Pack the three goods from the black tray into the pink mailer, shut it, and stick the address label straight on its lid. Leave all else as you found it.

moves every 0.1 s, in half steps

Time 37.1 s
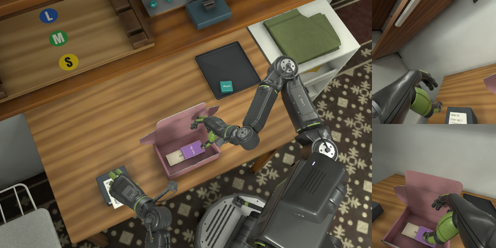C568 R534828375454587485459494591065t515506625i524586625m506587625r490540566l478540559e606790423 L466811328471586541572548450036t515479624i524428625m506427625r490460566l479461559e503802222

R527388519501508497500
R535396533501510497500
R544420555501512497500
R552448578501512497500
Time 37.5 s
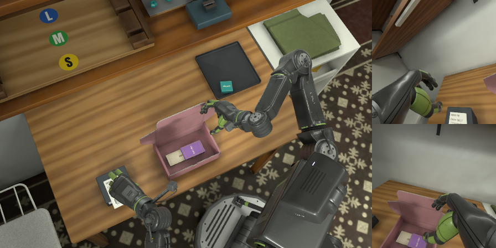C568 R541807382454588489466494594065t515506625i524586625m506587625r490540566l478540559e615780424 L466811328471586542572548450036t515479624i524428625m506427625r490460566l479461559e503802222

R556486594501512497500
R554516599501512497500
R549536598503512497500
R546544595503510497500
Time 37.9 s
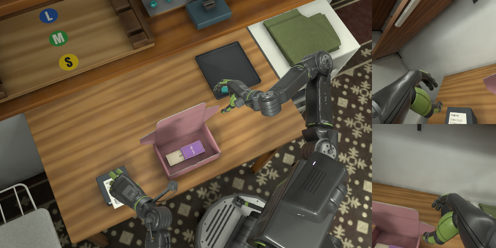C568 R552809403455589494474493596065t515506625i524586625m506587625r490540566l478540559e637788428 L467810328471586541572548450036t515479624i524428625m506427625r490460566l479461559e503802222

R545552591501510497500
R544558589502510499500
R542562588504510499500
R539566584501510497500
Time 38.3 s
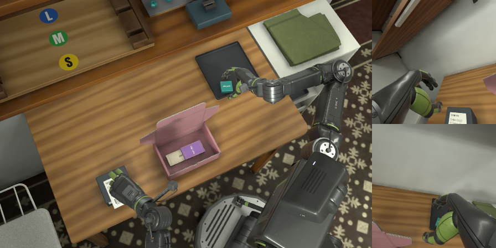C568 R562821423456590498481492598065t515506625i524586625m506587625r490540566l478540559e658797424 L467810328471586541572548450036t515479624i524428625m506427625r490460566l479461559e503802222

R535572579501508497500
R531580574502508499500
R527586567502506499500
R523592560502506499500
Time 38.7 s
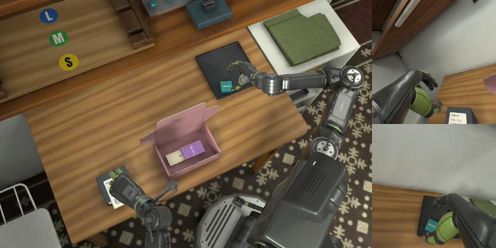C568 R568839440458591501486492599065t515506625i524586625m506587625r490540566l478540559e669800420 L466810328471586541572548450036t515479624i524428625m506427625r490460566l479461559e503802222

R518594551502506499500
R511590541502504499500
R500580527
R495564512500502500500
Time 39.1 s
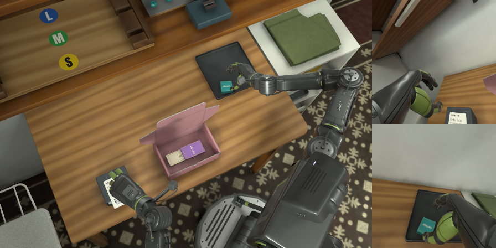C568 R571859450458591503489492599065t515506625i524586625m506587625r490540566l478540559e669802420 L467810328471586541572548450036t515479624i524428625m506427625r490460566l479461559e503802222

R497536503
hold
hold
hold
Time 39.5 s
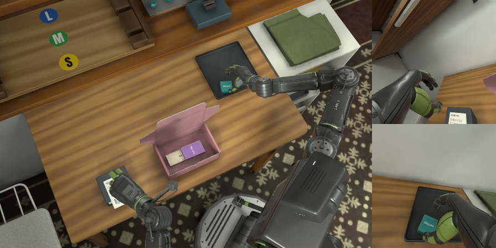C568 R570864451458591503489492599065t515506625i524586625m506587625r490540566l478540559e667803421 L467810328471586541572548450036t515479624i524428625m506427625r490460566l479461559e503802222

hold
hold
R499498498
R499498496
hold
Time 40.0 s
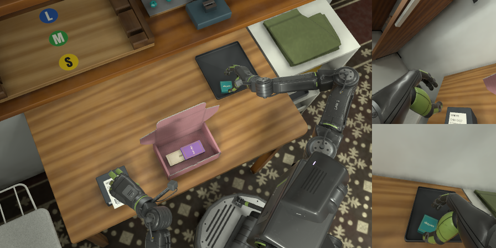C568 R570864451458591503490492599065t515506625i524586625m506587625r490540566l478540559e667803421 L466811328471586541572548450036t515479624i524428625m506427625r490460566l479461559e503802222

hold
hold
R492516502t500501500i500498500m500499500
R485536507500502500500t500507500i500495501m500496500r500501498l501500499
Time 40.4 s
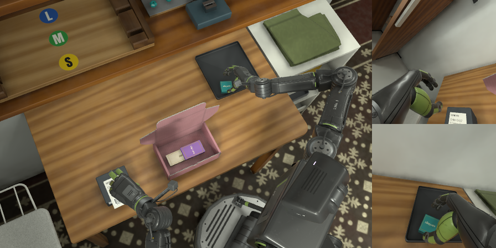C568 R569867451458591503490492599064t515507625i524585625m506586625r490540566l478540559e665803421 L467810328471586541572548450036t515479624i524428625m506427625r490460566l479461559e503802222

R489540504t500502500i500498500m500499500r500500499l501500500
R498532501t500507500i500497500m500496500r500500498l501500499e484502509
R501516497t500498500i500502500m500501500r500500501l500499501
R502500499
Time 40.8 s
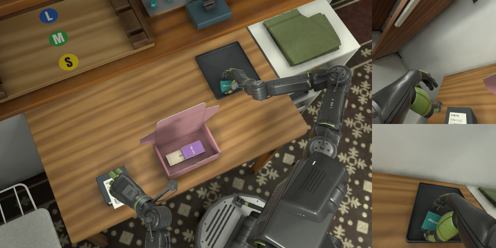C568 R568873452458591504491492599058t515511625i524584626m506584625r490540566l479539559e662804423 L466811328471586541572548450036t515479624i524428625m506427625r490460566l479461559e503802222

R501500504l500500501
R500500513i500501500
R498502515
R498502515
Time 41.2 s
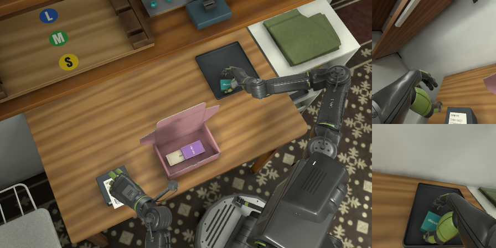C568 R568873455459591503491492599062t515509625i524585626m506585625r490540566l479539559e661804423 L466810328471586541572548450036t515479624i524428625m506427625r490460566l479461559e503802222

R500504513
R500504513
R500502508
hold
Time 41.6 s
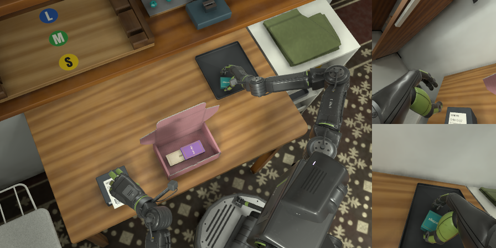C568 R567875457459591503491492599062t515508625i524585626m506585625r490540566l479539559e660805423 L467810328471586541572548450036t515479624i524428625m506427625r490460566l479461559e503802222

hold
hold
R500502494t500501500i500499500m500499500
R501508491t500506500i500497500m500496500r500500498l500500499
R502508493t500501500i500499500m500499500r500500499l501500500
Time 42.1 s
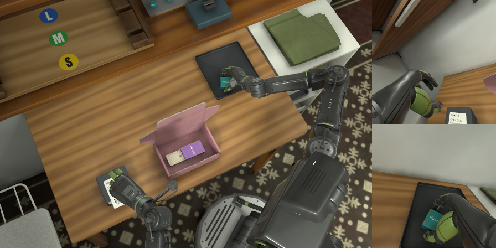C568 R567875456458591503491492599057t515511625i524583626m506583625r490540565l479539559e660805424 L467810328471586541572548450036t515479624i524428625m506427625r490460566l479461559e503802222

Rt500508499i500496499m500496499r500500499l500500499
Rt500514498i500492499m500493498r500500497l500500497
Rt499500500i501500500m501500500r500500501l500500501
Rt499495500i500502500m500503501
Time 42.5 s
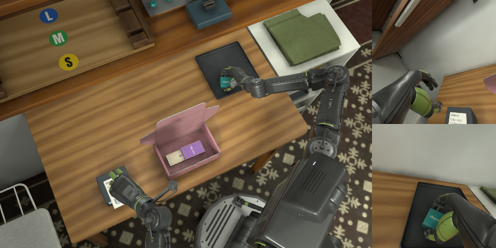C568 R567876456458591503491492599051t516515624i524582625m506581625r490540565l479539558e660805424 L466811328471586541572548450036t515479624i524428625m506427625r490460566l479461559e503802222

Rt499505500i499496500m500498500r500500502l500500502
R501502497t500512499i499492500m500493499r500500498l500500498
Rt500518497i499490499m500491498r500500497l501500497
Rm500493499r500500497
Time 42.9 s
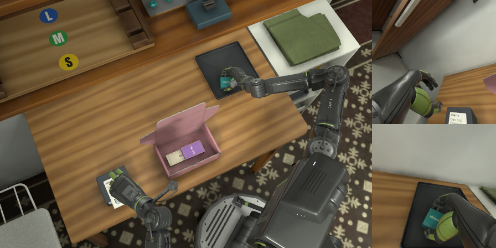C568 R567876456458591503491492599047t516517624i524580625m506578624r490540563l479539557e660805424 L467810328471586541572548450036t515479624i524428625m506427625r490460566l479461559e503802222

R502498499t500518497i499490499m500493499r500500497l501501497
R502490499t500517497r500500497
R502476499r500500497l500500498
R502462499m499492499r500500497l500500498
